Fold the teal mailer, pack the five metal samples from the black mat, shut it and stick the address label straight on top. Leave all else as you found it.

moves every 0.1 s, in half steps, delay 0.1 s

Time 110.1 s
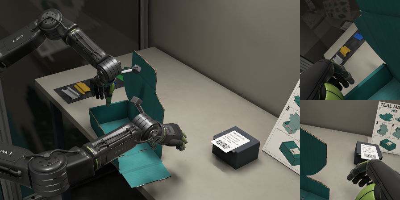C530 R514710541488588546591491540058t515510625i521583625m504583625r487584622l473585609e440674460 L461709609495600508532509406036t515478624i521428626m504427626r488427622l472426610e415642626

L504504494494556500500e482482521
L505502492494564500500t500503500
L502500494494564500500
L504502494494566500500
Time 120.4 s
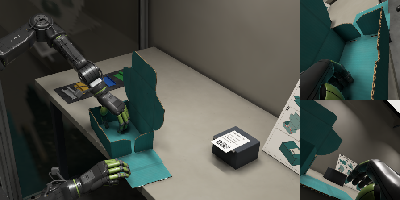C530 R478734530580544542545411506050t515515624i521579625m504580625r487580622l473582609e420705439 L467736601500600500410500544042t515481624i521425625m504424625r488424622l472422610e396659662

Lm499501500
Lt502501501i500500501
R500498500
R506498502 Li500501501
R539498517
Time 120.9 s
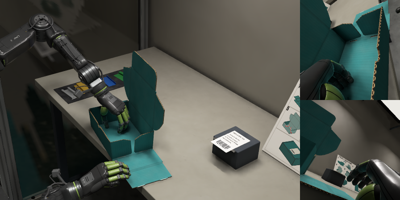C530 R478734530580543542545411506050t515515624i521579625m504580625r487580622l473582609e420705439 L467736601500600500410500545041t515481624i521425625m503425625r488424622l472422610e396659662

R568494527 Lm501499500
R551472518e523484516 Lt502501500
R522452502502500502500t500494500i500506500m500506500r500506500l500506500
R513454489509498511500t500492500i500507500m500507500r500507500l500507500 Li500499500
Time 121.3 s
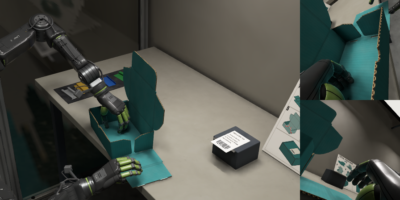C530 R489730533580543542545411506051t515514624i521579625m504580625r487580622l473582609e424702442 L467735601500600500411500545042t515482625i521426626m504425625r488424622l472422610e396659662

R519468483521496520500t500492500
R523474484524496526500l500502500 Lt502500500
R523476484524496526500
R521476486524496526500
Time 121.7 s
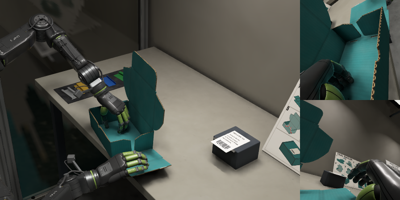C530 R493723530571548551558419495068t515503624i521586625m504586625r487587622l473589609e421697438 L467736601501600500411501545042t515482624i521425626m504424625r488424622l472422610e396659662

R521482488524494526500t500503500 Li500499499
R521486491522490526500t501504500
R517490493520488526500t501505501e495476490 Lt502500501i500499500
R514492495520488528500 Lt501500501
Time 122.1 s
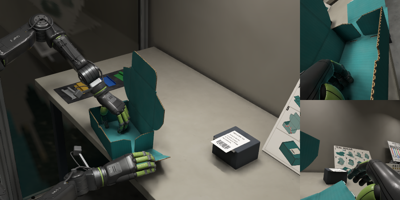C530 R496720528558550564574434486067t514504624i521586625m504586625r487587622l473589609e419693435 L467736601500600500410500545042t515482624i521425625m504424625r488424622l472422610e396659662

R514492497518490527500t501504501 Lt501495500i500502500m500501500
R514490501514490527500t501503500 Lt501492499i500504500m500502500
R512486507506492527500
R511482519496494528500
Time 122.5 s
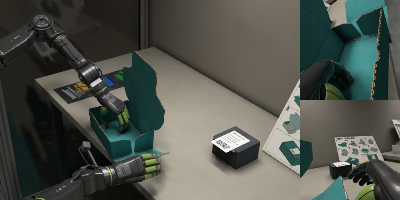C530 R498719528543552574585450485064t515508625i521586625m504586625r487587622l473589609e419690433 L467736601500600500410500544041t515481624i521425625m504425625r488424622l472422610e396659662

R508480533490494529500 Lt501494500
R505480544490492531500t501500500 L496520504t501495500i500503500
R504480554494490532500e541416543 Lt500496500i500502500
R500480558498494530500t501499500 Lt501497500m500499500
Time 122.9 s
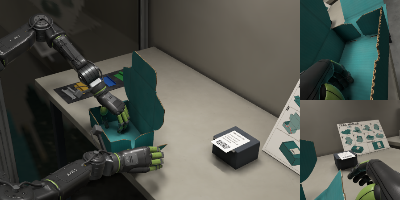C530 R500715534527562574595469491063t515509625i521586625m504586625r487587622l473589609e425678438 L467736601500600500410500544040t515481624i521425625m504426625r488424622l472422610e396659662

R496480558502502528500 Lt501498500i500501500
R490486555504512526500
R486488551506522525500t501499500 Lt501498500
R480490551506528523500e525482546
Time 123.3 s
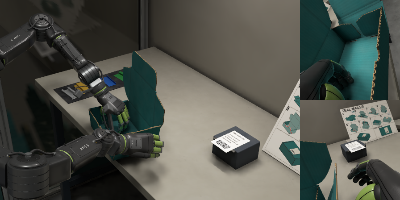C530 R498711548514565575599493488063t515508624i521586625m504586625r487587622l473589609e434664450 L467736601500600500410500544041t515481624i521426625m504425625r488424622l472422610e396659662

R478494551505530518500t501499500e526484552
R476500550499530516500
R479504547495530514500 Lt501497500
R479510543489530511500t502498500
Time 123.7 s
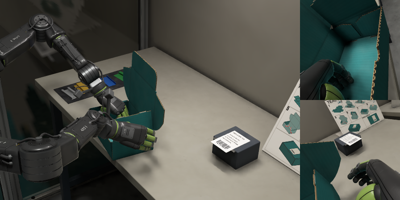C530 R494710557520565573595506469063t515508624i521586625m504586625r487587622l473589609e438661459 L467736601500600500410500544041t515482624i521426625m504425625r488424622l472422610e396659662

R479516539483528511500t502500500r500499500l500498500
R479522535479528511500t502498500i500499500m500498500 Lt501496500i500501500
R482528531477526510500t501500500i500496500m500496500r500496500l500496500
R482532527477526512500t500504500i500497500m500499500e512488587
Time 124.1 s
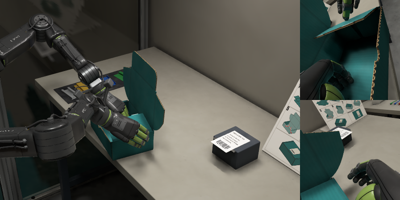C530 R489714565529576558584509446059t516511624i521586625m504585625r487586622l473587609e444658480 L467736601500600500410500545041t515481624i521426625m504425625r488424622l472422610e396659662

R482534521475524512500t499511499i500495500m500498500r500496500l500497500 L496514504
R489526513475520510500t499518498i500492500m500496500 L493484508500496500500t500498500i500501500m500499500r500499500
R494518506477514508500t499514498i500493499m500495499r500497500l500497500e504512552 L493450512500492500500t500502500i500499500m500498500r500498500l500498500e479474507
R494512500477512506500t499510498i500494499m500494499r500494500l500495500e503512544 L495420508500492500500t500505500i500496500m500497500r500497500l500497500e476460504
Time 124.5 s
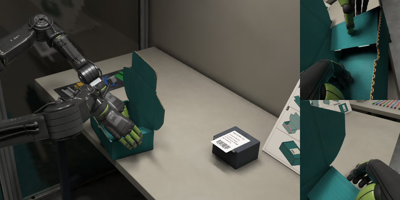C530 R487721568530587539573505432043t517523623i521579626m504581625r487581622l473583609e445657495 L466733602500600500410500543039t515479624i521426625m504425625r488424622l472422610e393657663

R492512497477512508500t498492501i500499500m500497500r500497500l500497500 L494412506502492500500e476462504
R494514498477512508500t497489502i500498501 L494414506502492500500e476464502
R496516500477510506500t497493502i500500501m500501501r500497500l500497500 L491420511500490500500
R498512500478508504500t499506499i500497499m500500501r500496500l500496500 L472442528500482500500
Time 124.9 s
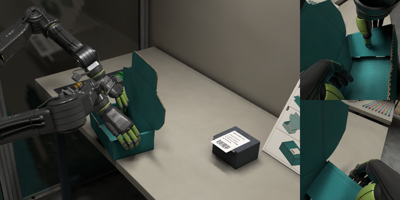C530 R485723568527593523567499426045t517518624i521578626m504577625r487578622l473580609e445658503 L466717604500600500408500538047t515484624i521422625m504422625r488421622l472419610e389651664

R498510498480508503500t499511498i500496499m500499500 L449464544500476500500
R500510498480508501500 L438474554500472500500
R500508496482508501500l500499500e495520536 L436476553500472500500
R500508496482508503500t500504500i500495500m500499500r500499500e498532530 L436476553500472502500e428510529
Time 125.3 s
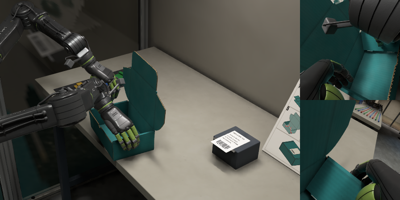C530 R485726567525597504562487423039t515523623i521577625m504577625r487574622l473576609e443661514 L455707615501600500402501519047t515484624i521422625m504422625r488421622l472419610e372650672

R500508496482506503500l500499500e498538530 L438476554502472502500e430518527
R500510498482506501500t500503500m500499500r500498500l500498500e496538530 L438476554502472502500e432538527
R500510498482506501500t500504500i500496500m500498500r500498500e494538530 L440478550500474502500e436544523
R500508496486504501500i500496500m500498500r500498500l500498500e497530520 L464486531500484500500e461526511
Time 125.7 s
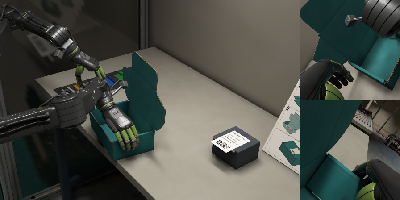C530 R485728567524597492558479422035t516525624i521574625m504576625r487573622l473574609e443667519 L443703625500600500400500501047t515484624i521422625m504422625r488421622l472419610e361655676

R500506494492502499500t500504500i500495499m500497500r500498500l500498500e499522510 L487494507502494500500e490508503
R503508490494500498500t499505499i499493498m500497499r500498500l500498500e500516504
R501508490494500498500t499506499i499493499m500497500r500498500l500498500e500518502 L500498496
R501506492494500498500t499506498i500494499m500497499r500498500l500498500e500520502
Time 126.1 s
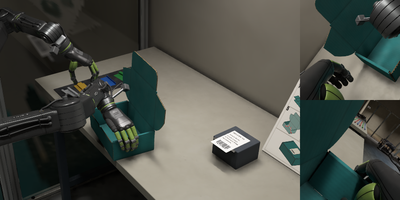C530 R485729566523596483557473422027t516529623i521571625m504573625r487570622l473572609e442672521 L438702629500600500400500493047t515484624i521422625m504422625r488421622l472419610e356658678

R500506494496500498500t500507499i500494499e500516502
R501508492496500498500t500508498i500492498m500498499r500498500l500498500e500516500
R503508490494500498500t499508498m500498500e500518502
Rt499509498i500490498
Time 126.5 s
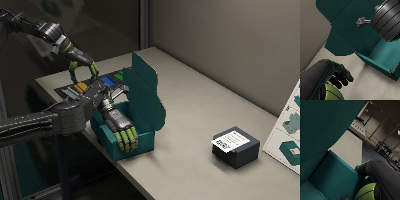C530 R485730565525595479556468423024t517531623i521571625m504570624r487567622l473570609e442676522 L438702630500600500400500493047t515484624i521422625m504422625r488421622l472419610e356658678

Rt499510498
Rt499512497i500489498m500498500
Rt499513496i499488497m500497499
R502508494
Rt500515496i500487497
R500508494498500500500
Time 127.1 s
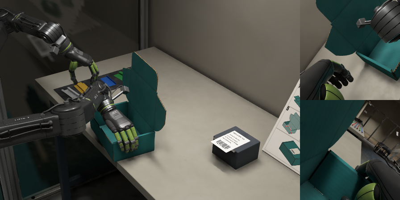C530 R485729564524594478555468423023t517532623i521571625m504568624r487567622l473569609e442676522 L438701630500600500400500493047t515484624i521422625m504422625r488421622l472419610e356658678

Rt500517495i500486497m500497499
hold
Rt500519494i499484496m500496499
L502498496
Rt500520492i499483495m500495498 L502496494
hold
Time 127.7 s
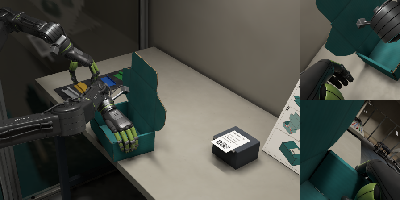C530 R485730564524595478555468423021t517533623i521570625m504568624r487567622l473569609e442676522 L438701629500600500400500493047t515484624i521422625m504422625r488421622l472419610e356657678

Rt500522492i500483495m500495498
hold
Rt501523491i499480494m501493498r500498500l500498500
Rm501492498
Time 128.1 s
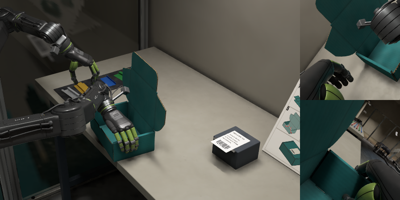C530 R485730564525594478555467423016t516537622i521569624m504567623r487567622l473569609e442676522 L438701629500600500400500493047t515484624i521422625m504422625r488421622l472419610e356657678

R500506498
Rt502518493i500481495m500493498r500498500l500498500
Ri500484495m500497500r500498500l500497500
Rt501515494i500483495m500496500r500497500
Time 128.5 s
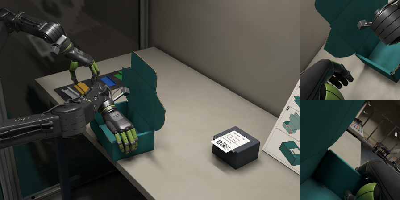C530 R485730564525594477555467423004t516543620i520563624m505562622r487564622l473566609e442677522 L438701629500600500400500493047t515484624i521422625m504422625r488421622l472419610e356657678

R506502502502496500500t501516493m500495499l500497500
R519502511502490500500i500482494r500498500e500514502 Le500502500
R529502516500486500500t502517493m500494498r500498500l500498500e498524506
R531502516500484500500e498522504
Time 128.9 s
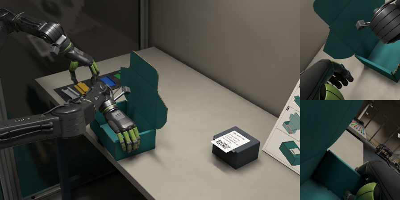C530 R488730566525594478558467426004t516542621i521562624m505561623r488561622l473563609e442677522 L438701629500600500400500493047t515484624i521422625m504422625r488421622l472419610e356658678

R531504516502484500500e498518502
R531504516502484500500t502518492i499482493m500493497r500499500l500499500e498520506
R523504512500488500500e497520508
R512504505
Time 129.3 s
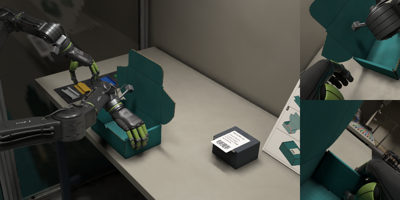C530 R495730570527594481566468432004t515542621i520562624m505561623r487560622l473562609e442681523 L438701629500600500400500493047t515484624i521422625m504422625r488421622l472419610e356657678

hold
L500498498
hold
Rt501509496i501491497m500496498
Rt501500500i500499500m500499500
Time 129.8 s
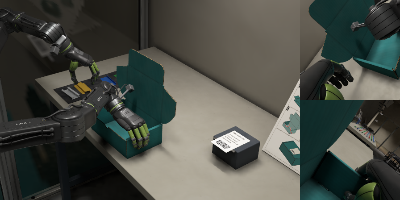C530 R495730570527594481567467433004t515542621i520562624m504560623r487560622l473561609e441682524 L438701629500600500400500493047t515484624i521422625m504422625r488421622l472419610e356658678

Rt500498500i500502500m500502500r500502500l500502500
Rt500496500i499504500m500504500r500505500l500505500
Rt500497500r500504500l500504500
hold
